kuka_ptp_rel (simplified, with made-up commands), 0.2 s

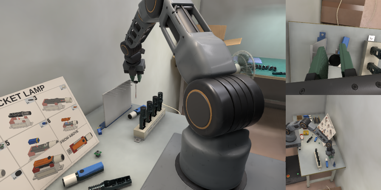R joints 41 43 82 -25 36 54, 485 -431 189, 10 -42 -90, -97 -24 0, 24. Torso joints 577. Base. Camera 47 375 490, 41 -82 -40, -90 -44 0

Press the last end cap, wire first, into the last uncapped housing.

GRIP(16.4)
